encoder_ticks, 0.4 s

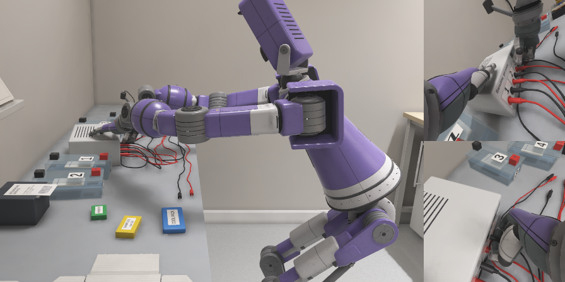R joints 103 26 -51 54 48 -81 103, 730 -217 32, 24 57 -79, 28 -82 -50, 5, tips 16 32 106, 18 61 109, 7 44 66, -10 42 58. L joints 117 12 -89 59 71 -36 17, 719 -63 60, 20 -15 -97, -77 59 -25, 30, tips 56 -104 75, 27 -143 97, 4 -154 101, -18 -144 98. Torso joints 314. Base. Camera 238 1361 518, 8 -96 -27, -99 -10 4
3216,2344,1473,2664,2593,1121,3216,5,16,32,106,18,61,109,7,44,66,-10,42,58,3376,2188,1041,2724,2850,1638,2242,30,56,-104,75,27,-143,97,4,-154,101,-18,-144,98,314,0,0,2048

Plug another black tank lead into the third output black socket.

3196,2429,1469,2858,2631,1065,3241,11,17,30,107,17,67,108,7,44,72,-10,41,64,3374,2149,1036,2652,2919,1580,2174,15,56,-104,75,27,-140,100,4,-126,123,-16,-140,103,312,0,0,2048
